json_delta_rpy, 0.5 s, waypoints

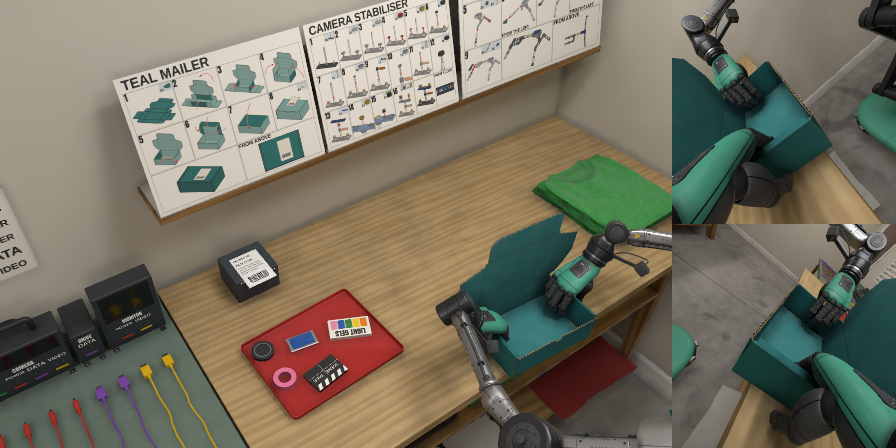R 499 -113 857, 0 1 -100, 8 100 1, 24, tips 15 30 124, 21 68 125, 4 69 125, -13 71 122, -28 70 109. L 515 143 861, 1 0 -100, 8 100 0, 12, tips 16 -46 122, 21 -73 125, 4 -73 125, -12 -74 122, -27 -73 109. Base. Camera -29 888 2019, 63 -40 -66, -55 -83 -2

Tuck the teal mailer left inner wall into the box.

{"right": {"position": {"x": 2.8, "y": 4.2, "z": 35.0}, "rotation": {"roll": -0.4, "pitch": 0.1, "yaw": 0.0}, "grip": 0.52, "thumb": {"thumb_x": -0.5, "thumb_y": -13.6, "thumb_z": 0.3}, "index": {"index_x": 0.0, "index_y": 14.1, "index_z": 0.5}, "middle": {"middle_x": 0.0, "middle_y": 11.6, "middle_z": 0.5}, "ring": {"ring_x": 0.0, "ring_y": 6.9, "ring_z": 0.0}, "little": {"little_x": 0.4, "little_y": 8.7, "little_z": -0.1}}, "left": {"position": {"x": 1.7, "y": -1.1, "z": -8.0}, "rotation": {"roll": 0.0, "pitch": 0.4, "yaw": 0.0}, "grip": 0.11, "thumb": {"thumb_x": 0.0, "thumb_y": 0.3, "thumb_z": -0.2}, "index": {"index_x": 0.6, "index_y": 2.4, "index_z": 0.1}, "middle": {"middle_x": 0.0, "middle_y": 1.7, "middle_z": 0.1}, "ring": {"ring_x": 0.0, "ring_y": 0.9, "ring_z": 0.1}, "little": {"little_x": -1.0, "little_y": 0.0, "little_z": 0.0}}, "base": {"forward": 0.2, "left": -0.2, "turn_left": 0.0}}
